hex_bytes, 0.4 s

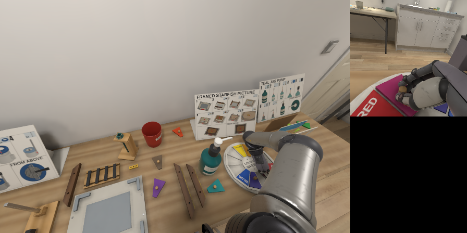R 480 656 245, 61 77 -19, -25 -4 -97, 8, tips 13 29 105, 20 49 106, 6 50 105, -8 32 50. Base. Camera 698, 0 71 70, 100 0 0

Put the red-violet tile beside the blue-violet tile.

7EA81482A82F78E820FFF800800800800800800800800800800800800800800800
